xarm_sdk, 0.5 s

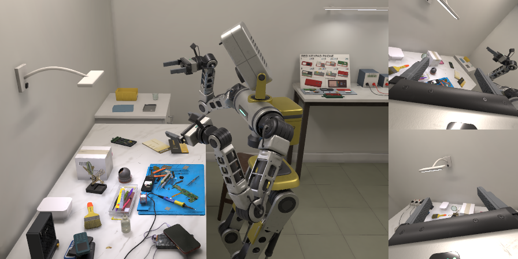R 376 -331 548, 99 14 -7, 15 -99 5, 110. L 404 145 455, 50 -87 -7, -79 -48 38, 110. Base. Camera 610 1400 991, -18 -90 -40, -98 20 0
right.set_servo_cartesian([375.7, -331.0, 548.2, 146.3, -85.1, 42.1])
right.set_gripper_position(850)
left.set_servo_cartesian([404.3, 144.5, 455.4, 100.4, -67.1, 20.2])
left.set_gripper_position(850)
base.move(0.0, 0.0, 0.0)

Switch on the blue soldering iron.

right.set_servo_cartesian([374.4, -332.3, 548.3, 146.1, -85.2, 42.3])
left.set_servo_cartesian([404.1, 143.4, 455.6, 100.4, -67.2, 20.2])
base.move(4.1, 0.1, 1.7)
